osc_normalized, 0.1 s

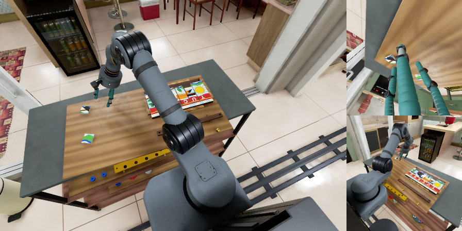R 683 257 90, 13 44 -89, -26 -85 -46, 71. Base. Camera 6 140 767, 52 -22 -82, -39 -92 0

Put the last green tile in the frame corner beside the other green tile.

[0.040, 0.154, -0.010, 0.011, -0.007, -0.028, -0.11, 0.000, 0.000, 0.000]
